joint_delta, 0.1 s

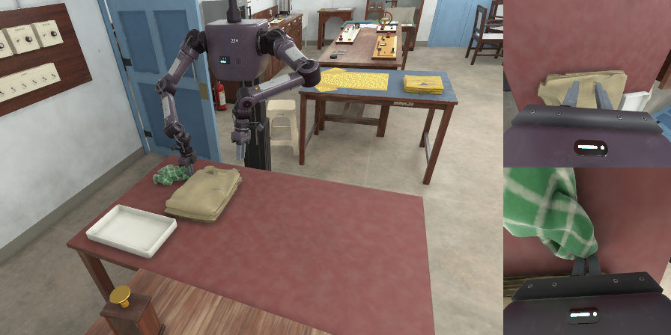R joints 36 32 -71 71 -57 -36 20, 422 -174 16, 1 -1 -100, -100 0 -1, 5. L joints 69 48 -93 108 -64 -34 53, 469 173 212, 31 0 -95, 95 0 31, 30. Torso joints 933. Base. Camera 1526 725 932, -75 -36 -55, -39 92 -7

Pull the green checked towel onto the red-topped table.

R502513512537468488528495 L500501500502500499501500 B500500500
